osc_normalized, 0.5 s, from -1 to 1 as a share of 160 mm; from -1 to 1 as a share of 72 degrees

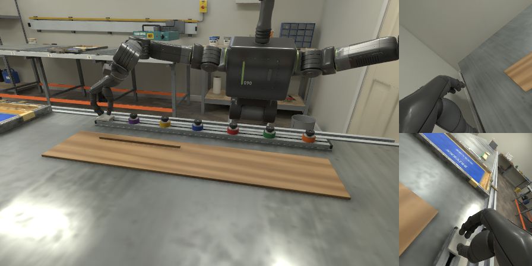R 473 -551 45, 0 0 -100, 4 -100 0, 16, tips 15 31 125, 24 61 126, 7 62 125, -10 40 66, -22 40 59. L 504 382 333, 0 0 -100, -100 0 0, 96, tips 15 12 123, 21 -106 124, 4 -106 125, -13 -107 122, -28 -104 102. Base. Camera 1186 -51 337, -89 -17 -42, -20 98 2

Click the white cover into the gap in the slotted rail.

[-0.002, 0.003, -0.065, 0.000, 0.000, 0.000, 0.83, 0.001, 0.029, -0.004, -0.006, -0.021, -0.004, 0.000, -0.025, -0.005, 0.000, 0.000, 0.000, 0.000, 0.000, 0.000, 0.000, 0.000, 0.000, 0.000, 0.000, 0.000, -1.00, 0.000, 0.000, 0.000, 0.000, 0.000, 0.000, 0.000, 0.000, 0.000, 0.000, 0.000, 0.000, 0.000, 0.000, 0.000, 0.000, 0.000, 0.000]
